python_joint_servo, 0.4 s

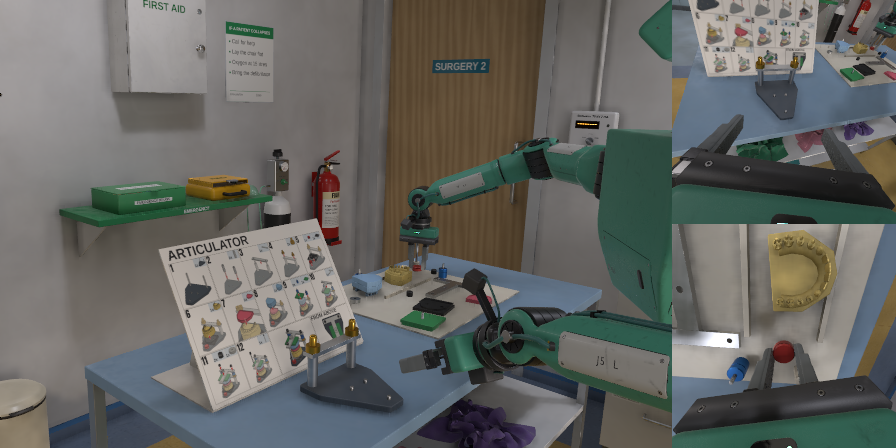R joints 94 82 -119 69 -80 67 93, 474 -752 41, 0 0 -100, 95 -30 0, 28. L joints 47 78 -70 135 60 -20 8, 466 191 156, 50 -71 -50, -82 -57 -1, 110. Torso joints 697. Base. Camera 537 1056 540, 10 -97 -21, -99 -11 3
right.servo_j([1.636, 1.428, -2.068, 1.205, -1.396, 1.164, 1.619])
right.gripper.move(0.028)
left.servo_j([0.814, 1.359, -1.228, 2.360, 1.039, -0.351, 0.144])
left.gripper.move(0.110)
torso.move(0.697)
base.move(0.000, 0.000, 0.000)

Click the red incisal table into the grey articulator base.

right.servo_j([1.753, 1.489, -1.960, 1.265, -1.490, 1.373, 1.646])
right.gripper.move(0.000)
